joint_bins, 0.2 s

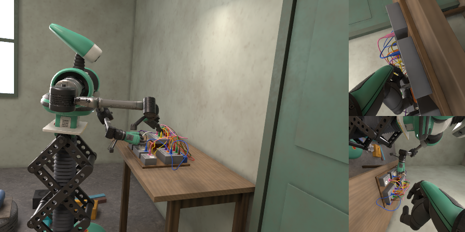R joints -37 87 39 97 -32 73 43, 437 -347 260, 61 40 -68, -46 88 11, 10, tips 17 30 106, 17 65 108, 6 43 74, -10 40 66, -21 39 60. L joints 33 32 -85 117 -43 -94 21, 407 93 66, 60 70 -38, -78 63 -7, 7, tips 15 -31 105, 18 -62 109, 6 -45 64, -10 -43 57, -22 -42 51. Torso joints 312. Base. Camera 263 -1630 545, 19 97 -16, 98 -18 9

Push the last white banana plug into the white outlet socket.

128 128 128 128 128 128 128 27 128 128 128 128 128 128 128 128 128 128 128 128 128 128 128 128 128 128 128 128 128 128 26 128 127 128 128 129 127 128 129 131 128 131 130 129 130 132 128 128 128 128
